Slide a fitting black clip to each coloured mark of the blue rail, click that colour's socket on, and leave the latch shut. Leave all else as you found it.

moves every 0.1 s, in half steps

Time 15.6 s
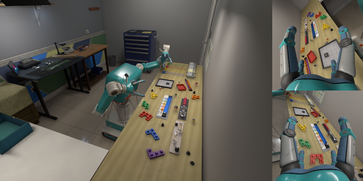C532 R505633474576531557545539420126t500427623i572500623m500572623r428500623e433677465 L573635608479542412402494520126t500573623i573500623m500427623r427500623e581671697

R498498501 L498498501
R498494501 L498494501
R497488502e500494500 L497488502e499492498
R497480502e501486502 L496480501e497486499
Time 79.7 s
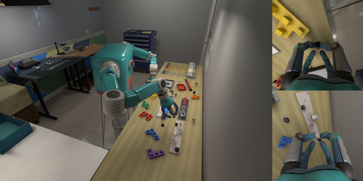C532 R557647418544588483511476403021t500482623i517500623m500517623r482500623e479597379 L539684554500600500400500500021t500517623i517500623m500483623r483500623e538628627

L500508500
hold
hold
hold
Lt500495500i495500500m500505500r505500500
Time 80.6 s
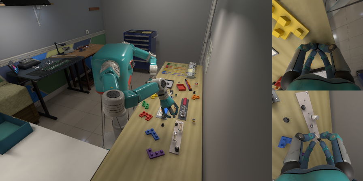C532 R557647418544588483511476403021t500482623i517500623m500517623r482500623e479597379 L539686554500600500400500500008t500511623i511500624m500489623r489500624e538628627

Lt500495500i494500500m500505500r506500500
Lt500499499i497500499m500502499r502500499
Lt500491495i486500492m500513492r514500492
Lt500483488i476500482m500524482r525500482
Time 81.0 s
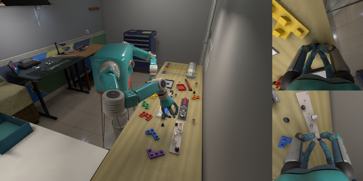C532 R557647418544588483511476403021t500482623i517500623m500517623r482500623e479597379 L539686554500600500400500500005t500509623i509500624m500491623r491500624e538628627

Lt500478484i470500475m500530476r531500475
L497498499t500479485
Lm500530476
hold
hold
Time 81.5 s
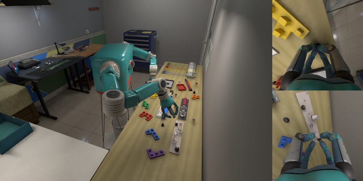C532 R557647418544588483511476403021t500482623i517500623m500517623r482500623e479597379 L539685554500600500400500500004t500508622i509500623m500491623r491500624e538628627

L498492501
L500480500
L499452498
L499426498499500498500
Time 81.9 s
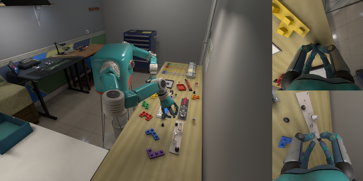C532 R557647418544588483511476403021t500482623i517500623m500517623r482500623e479597379 L539680554500600500400500500003t500508622i509500623m500491623r491500624e539626627

L504416499494502487500e511466512
L509416499486506476500
L519426497483508471500t500481487
L529440493484508469500
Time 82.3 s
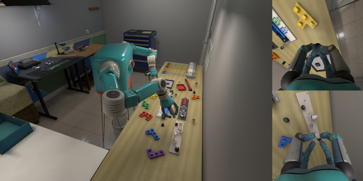C532 R557647418544588483511476403021t500482623i517500623m500517623r482500623e479597379 L542663554515598491401516503003t500508622i509500623m500491623r491500624e541617630

L534460489487506470500
L539476491488506472500
L545488489489506476500
L550494488492504481500
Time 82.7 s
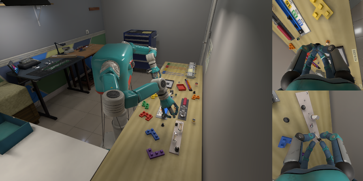C532 R557647418544588483511476403021t500482623i517500623m500517623r482500623e479597379 L552657551534592481407536505003t500508622i509500623m500491623r491500624e540615633

L543496488497502488500
L531496492499502496500
L517498496
L506498498
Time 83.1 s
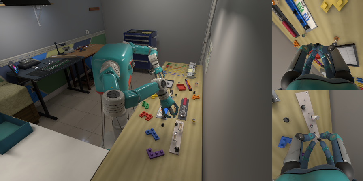C532 R557647418544588483511476403021t500482623i517500623m500517623r482500623e479597379 L559657549539590479409541506003t500508622i509500623m500491623r491500624e541614632

hold
hold
hold
Li469499475r531499474 B500500498
B501500490
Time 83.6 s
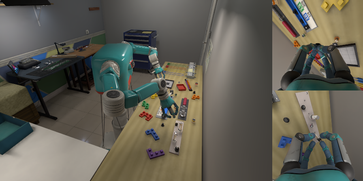C532 R557647418544588483511476403021t500482623i517500623m500517623r482500623e479597379 L559657549539590479409541506003t500508622i509500623m500491623r491500624e541614632

B501500479
L499498498 B502500467
R494496499 B503498458
B503497450
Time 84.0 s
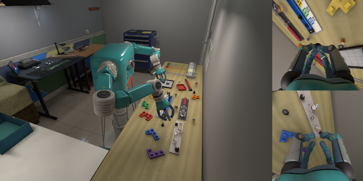C532 R548647410543588479502476403021t500482623i517500623m500517623r482500623e467596379 L562657541537590476410541514003t500508622i509500623m500491623r491500624e551614625

L502498499 B503496442
R499498498 B504494436
L499498498 B505492432
L501498497t500482488i469499475r531499474 B505490431
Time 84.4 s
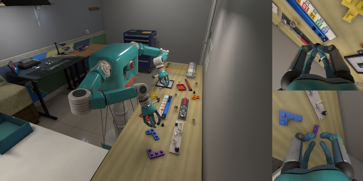C532 R525647396538588471483476404021t500482623i517500623m500517623r482500623e439596382 L565657521531590469414541532003t500508622i509500623m500491623r491500624e571614606

R500498500 B505488430
B504486431
Li469499475r531499474 B504483431
Li469499474r531499474 B504481431
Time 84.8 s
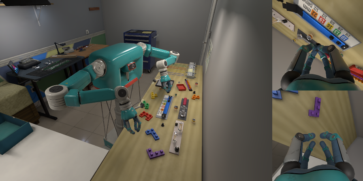C532 R496647386530588463461476411021t500482623i517500623m500517623r482500623e409596392 L564657499523590463424541551004t500508622i509500623m500491623r491500624e590614580

B505478434
B506476440
Li469499474r531499474 B506474446
Li469499474r531499474 B506472456
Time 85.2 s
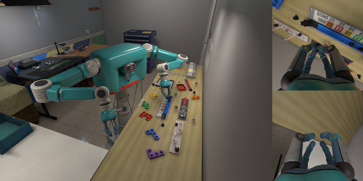C532 R470647383522588458444476420021t500482623i517500623m500517623r482500623e386596406 L559657480515590459436541565004t500508622i509500623m500491623r491500624e600614554

Li469499474r531499473 B507471461
Li469499474r531499473 B507469471
R502500499 L500498500i469499474r531499473 B506468487
Li469499474r531499473 B504467499
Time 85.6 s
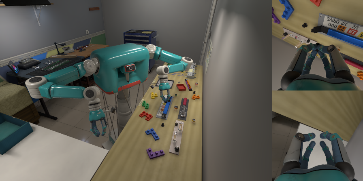C532 R457647382518588456436476427021t500482623i517500623m500517623r482500623e375596415 L555657469511590457443541571004t500508622i509500623m500491623r491500623e604614539

Li469499474r531499473
L498496504i469499474r531499474
Li469499474r531499474
Lt500483489i469498474r531498474
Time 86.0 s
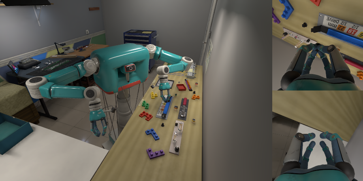C532 R457647383518588456436476427021t500482623i517500623m500517623r482500623e376596415 L556657469511590457443541571004t500508622i509500623m500491623r491500623e604614539

R500496500 Li469498474r531498474
Li469498474r531498474
Li469498474r531498474
Li469498474r531498474
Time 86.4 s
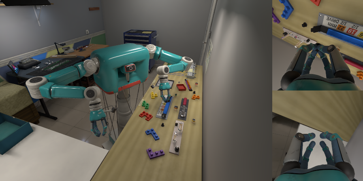C532 R457647382518588456436476427021t500482623i517500623m500517623r482500623e376596414 L556657470511590457443541571004t500508622i509500623m500491623r491500623e604614540

Li469498474r532498474
Li469498474r532498473
L498500501i469498474r532498473 B500500500
L500506500497500499500i469498474r532498473
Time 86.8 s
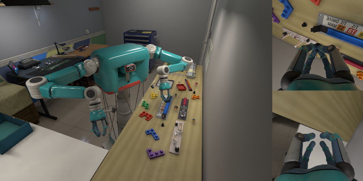C532 R457647382518588456436476427021t500482623i517500623m500517623r482500623e376596415 L556657470511590457443541571004t500508622i509500623m500491623r491500623e604614540

L497514499500504500500i469498474r532498473
L501526494509508499500i469498474r532498473
L502532489517510501500i469498474r532498473
R502498499 L501528490524510501500i469498474r532498473
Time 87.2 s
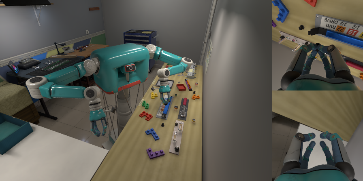C532 R457647383517588456436476427021t500482623i517500623m500517623r482500623e376596415 L556663468509592462447536576004t500508622i509500623m500491623r491500623e603616538

L500526493530512502500i469498474r532498473
L500524493531512503500i469498474r532498473
R498498501 L500522493531510506500i469498474r532498473
R497498502 L500522493528510506500i469498474r532498473
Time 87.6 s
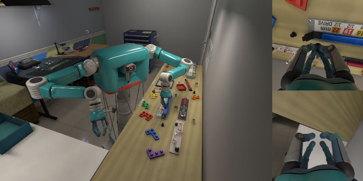C532 R457647382518588456436476427021t500482623i517500623m500517623r482500623e376596414 L556669467504599484453516587004t500508622i509500623m500491623r491500623e601615531

L499524496525510505500i469498473r532498473
L499524496519508504500i469498473r532498473
L499526496514504503500i469498474r532498473
L501526497i469498474r532498473
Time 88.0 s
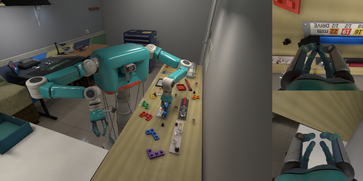C532 R457647382518588456436476427021t500482623i517500623m500517623r482500623e376596414 L556675466500600499458501591004t500508622i509500623m500491623r491500623e597616526

L500520500i469498474r532498473
L498508501500500500500i469498474r532498473
L498502501i469498474r532498473
Li469498474r532498473
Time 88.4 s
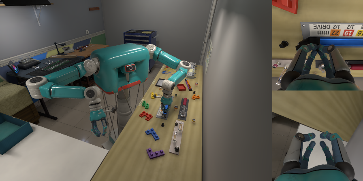C532 R457647382518588456436476427021t500482623i517500623m500517623r482500623e376596414 L556678466500600500458500591004t500508622i509500623m500491623r491500623e597618525

Li469498473r532498472
Li469498473r532498472
Li469498473r532498473
L497498499t500484490i468498473r532498473
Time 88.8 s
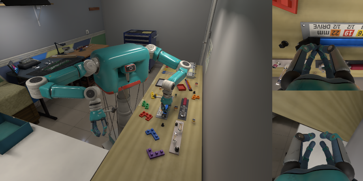C532 R457647382518588456436476427021t500482623i517500623m500517623r482500623e376596414 L556679466500600500458500591004t500508622i509500623m500491623r491500623e597618525

L494500499i468498473r532498473
L492504496500502500500i468498473r532498473
L492506496t500483489i468498473r532498473
L492506496i468498473m500528477r532498472
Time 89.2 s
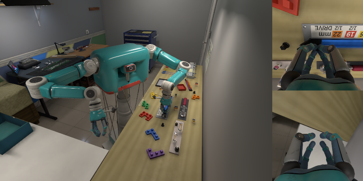C532 R457647382518588456436476427021t500482623i517500623m500517623r482500623e376596414 L555680465500600500458500591003t500509623i509500623m500492623r491500623e596619524

L496506498i468498473r532498472
L498508501i468498473r532498473
L499508503i468498473m500528478r532498473
L498508501i468498473r532498472
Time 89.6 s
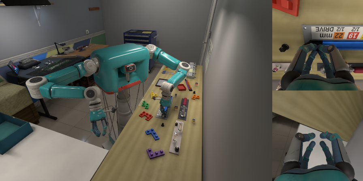C532 R457647382518588456436476427021t500482623i517500623m500517623r482500623e376596414 L555682465500600500458500591003t500509623i509500623m500492622r491500623e595620524

L498508501i468498473r532498472
L498508501i468498473r532498472
L500508500i468498473r532498472
L498498501i468498472r532498472
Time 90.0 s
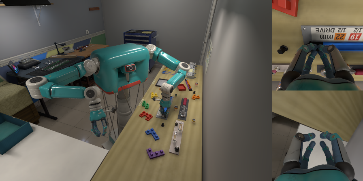C532 R457647382518588456436476427021t500482623i517500623m500517623r482500623e376596414 L554684465500600500458500591003t500509623i509500623m500492622r491500623e595621524

Li468498472r532498472
L500498500i468498472r532498472
Li468498473r532498472
Li468498473r532498472
Li468498473m500527479r532498472
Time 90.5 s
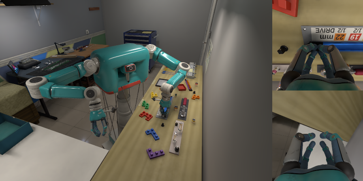C532 R457647382518588456436476427021t500482623i517500623m500517623r482500623e376596414 L554684465500600500458500591003t500509623i509500623m500492622r491500623e595621524

Li468498473r532498472
L504500502i468498473r532498472
L507504507i468498473r532499472
L512504521i468499472r532499472
L519504543500502500500i468499472r532499472
